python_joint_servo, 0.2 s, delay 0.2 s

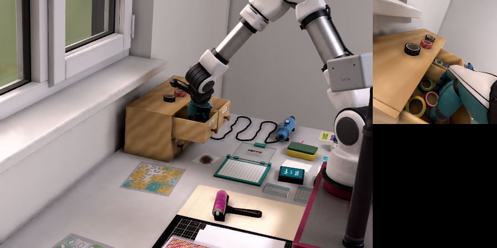R joints 37 37 35 117 -84 55 151, 803 -298 114, 18 -1 -98, -2 -100 0, 28, tips 15 17 124, 15 77 126, 6 43 74, -10 40 66. Camera 240 1503 831, 29 -89 -35, -94 -33 7
arm.servo_j([0.645, 0.648, 0.604, 2.036, -1.457, 0.963, 2.633])
arm.gripper.move(0.028)
arm.move_thumb(0.015, 0.017, 0.124)
arm.move_index(0.015, 0.077, 0.126)
arm.move_middle(0.006, 0.043, 0.074)
arm.move_ring(-0.010, 0.040, 0.066)

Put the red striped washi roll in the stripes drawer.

arm.servo_j([0.711, 0.533, 0.671, 1.986, -1.307, 0.987, 2.438])
arm.gripper.move(0.035)
arm.move_thumb(0.015, 0.013, 0.124)
arm.move_index(0.015, 0.081, 0.126)
arm.move_middle(0.006, 0.044, 0.073)
arm.move_ring(-0.010, 0.040, 0.065)
